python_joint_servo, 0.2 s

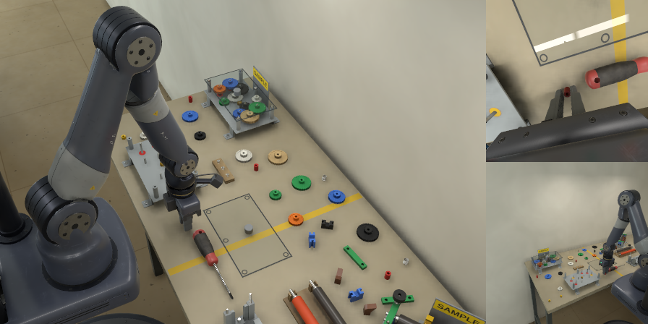R joints -12 38 124 0 18 11, 326 57 841, -1 0 -100, 1 -100 0, 16. Torso joints 534. Base. Camera 78 -800 1907, 31 65 -70, 90 -44 -1
arm.servo_j([-0.209, 0.663, 2.172, 0.005, 0.314, 0.191])
arm.gripper.move(0.016)
torso.move(0.534)
base.move(0.000, 0.000, 0.000)

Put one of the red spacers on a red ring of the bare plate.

arm.servo_j([-0.206, 0.665, 2.172, 0.005, 0.312, 0.187])
arm.gripper.move(0.000)
